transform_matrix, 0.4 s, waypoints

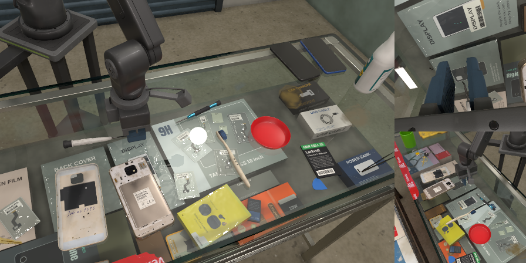R 386 -210 13, 3 2 -100, 63 -77 1, 18. Camera 609 -551 537, -16 60 -79, 92 38 10
matrix: 0.773 0.634 0.031 0.386 0.634 -0.773 0.017 -0.210 0.035 0.006 -0.999 0.013; gripper: 0.018

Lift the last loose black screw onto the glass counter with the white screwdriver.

matrix: 0.773 0.634 0.032 0.386 0.634 -0.774 0.017 -0.211 0.036 0.007 -0.999 0.013; gripper: 0.012
